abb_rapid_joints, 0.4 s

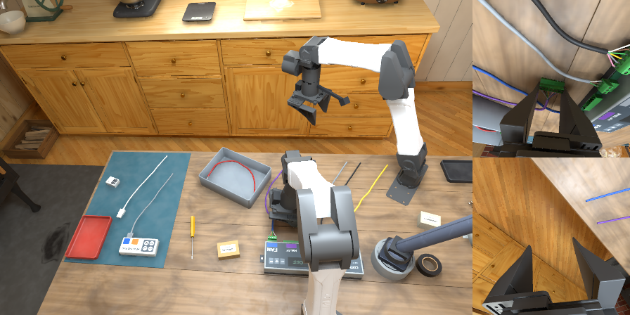R joints 1 27 73 82 91 1, 398 -295 115, -4 -2 -100, 0 100 -2, 75. L joints 48 17 108 54 102 83, 276 48 17, 18 12 -98, -57 82 0, 40. Camera 65 488 880, 45 -47 -76, -78 -63 -8
T_ROB_R: MoveAbsJ [1.1,27.0,72.8,82.5,91.0,1.3], vmax, fine, tool0;
T_ROB_R: g_MoveTo 75.0;
T_ROB_L: MoveAbsJ [48.3,16.7,108.2,53.6,102.4,83.0], vmax, fine, tool0;
T_ROB_L: g_MoveTo 40.0;

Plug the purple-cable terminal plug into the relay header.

T_ROB_L: MoveAbsJ [47.5,17.0,102.3,59.0,100.4,66.3], vmax, fine, tool0;
T_ROB_L: g_MoveTo 30.0;
